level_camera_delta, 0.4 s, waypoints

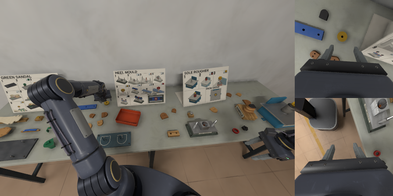R 510 548 185, -31 95 7, 19 -1 98, 60. L -337 624 593, -13 93 34, 94 0 34, 66. Base. Camera 712, 0 71 71, 100 0 0

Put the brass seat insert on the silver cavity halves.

R532486439499510503500 L482512520501499500500 B500500500
